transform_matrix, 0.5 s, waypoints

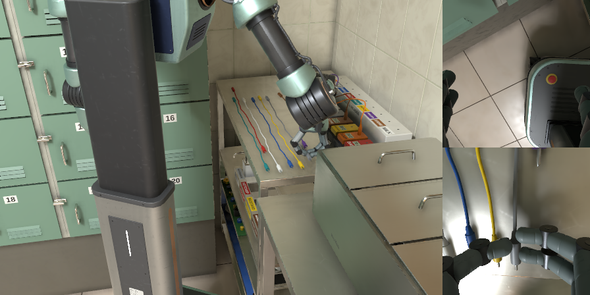R 297 -387 901, -11 9 -99, 49 -86 -13, 4, tips 0 -13 130, 12 8 131, -12 10 131. L 216 264 607, 15 3 -99, 0 -100 -3, 126, tips 0 75 145, 12 -74 147, -12 -74 147. Base. Camera -962 -594 1641, 81 32 -49, 35 -93 -3
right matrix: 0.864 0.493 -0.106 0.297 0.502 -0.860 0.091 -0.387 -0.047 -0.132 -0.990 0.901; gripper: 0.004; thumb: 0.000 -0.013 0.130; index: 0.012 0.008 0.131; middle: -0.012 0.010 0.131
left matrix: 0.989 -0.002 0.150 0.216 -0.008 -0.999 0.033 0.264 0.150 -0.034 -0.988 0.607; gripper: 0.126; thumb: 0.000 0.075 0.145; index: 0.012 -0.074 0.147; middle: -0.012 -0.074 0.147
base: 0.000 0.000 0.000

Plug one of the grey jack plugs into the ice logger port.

right matrix: 0.938 0.302 0.172 0.322 0.192 -0.863 0.466 -0.382 0.289 -0.404 -0.868 0.943; gripper: 0.000; thumb: 0.000 -0.004 0.125; index: 0.012 0.001 0.127; middle: -0.012 0.002 0.127
left matrix: 0.989 -0.002 0.150 0.216 -0.007 -0.999 0.033 0.263 0.150 -0.033 -0.988 0.608
